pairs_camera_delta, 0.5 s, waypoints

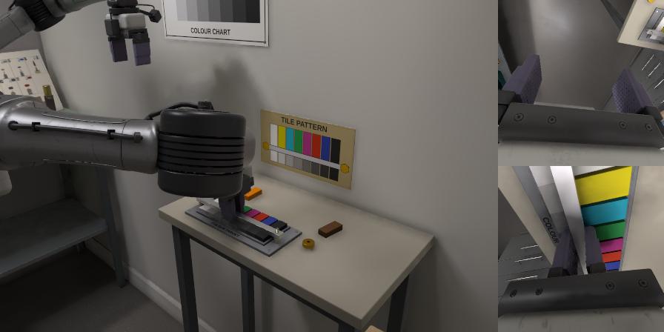R -36 97 869, 7 90 43, 68 -36 64, 14. L -294 -269 990, 3 92 39, 73 25 -63, 94. Base. Camera 464, -3 -92 -39

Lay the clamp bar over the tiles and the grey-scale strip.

R: position x=+0 y=+2 z=+1 rotation rx=+0.2 ry=-0.1 rz=+0.1 grip=+10 | L: position x=+0 y=+0 z=+0
